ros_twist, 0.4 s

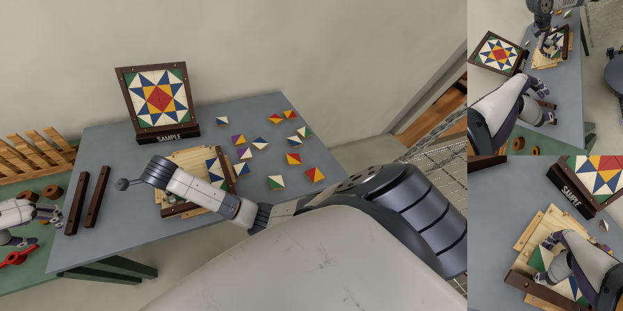R 473 -32 837, -21 7 -98, 93 -29 -22, 62, tips 15 8 124, 24 85 125, 6 85 125, -10 41 62, -22 40 55. L 479 270 961, 0 1 -100, -26 97 1, 38, tips 15 -20 125, 24 -74 125, 6 -73 125, -10 -40 66, -21 -39 59. Base. Head -35 52. Camera 112 -42 1432, 50 -35 -79, -57 -82 0

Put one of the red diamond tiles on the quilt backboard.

right_twist: {linear: {x: -0.048, y: 0.014, z: 0.006}, angular: {x: 0.03, y: 0.11, z: 0.00}}
right_gripper: {position: 0.061}
right_thumb: {thumb_x: 0.000, thumb_y: 0.004, thumb_z: 0.000}
right_index: {index_x: 0.000, index_y: 0.000, index_z: 0.000}
right_middle: {middle_x: 0.000, middle_y: 0.000, middle_z: 0.000}
right_ring: {ring_x: 0.000, ring_y: 0.000, ring_z: 0.004}
right_little: {little_x: -0.001, little_y: 0.000, little_z: 0.004}
left_twist: {linear: {x: 0.000, y: 0.000, z: 0.000}, angular: {x: 0.00, y: 0.00, z: 0.00}}
left_gripper: {position: 0.038}
left_thumb: {thumb_x: 0.000, thumb_y: 0.000, thumb_z: 0.000}
left_index: {index_x: 0.000, index_y: 0.000, index_z: 0.000}
left_middle: {middle_x: 0.000, middle_y: 0.000, middle_z: 0.000}
left_ring: {ring_x: 0.000, ring_y: 0.000, ring_z: 0.000}
left_little: {little_x: 0.000, little_y: 0.000, little_z: 0.000}
cmd_vel: {linear: {x: 0.000, y: 0.000}, angular: {z: 0.000}}
head: {pan: 0.00, tilt: 0.00}
